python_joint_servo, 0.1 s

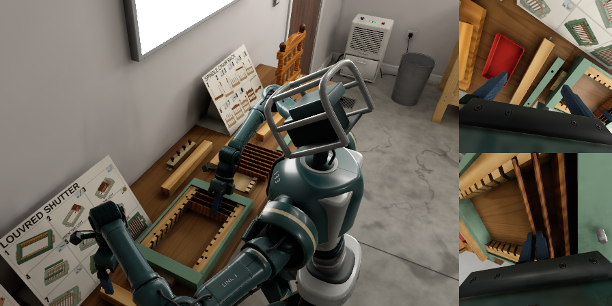R joints 92 36 -112 120 -95 41 -97, 357 -14 34, 0 50 -87, 0 -87 -50, 6. L joints 112 77 -101 103 -83 99 -139, 410 413 185, 1 0 -100, 26 -97 0, 110. Torso joints 377. Base. Camera -104 829 1075, 34 -70 -63, -89 -46 3
right.servo_j([1.612, 0.634, -1.959, 2.094, -1.663, 0.720, -1.695])
right.gripper.move(0.006)
left.servo_j([1.954, 1.341, -1.756, 1.795, -1.445, 1.729, -2.420])
left.gripper.move(0.110)
torso.move(0.377)
base.move(0.000, 0.000, 0.000)

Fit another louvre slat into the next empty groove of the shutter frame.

right.servo_j([1.604, 0.629, -1.961, 2.088, -1.669, 0.716, -1.696])
right.gripper.move(0.000)
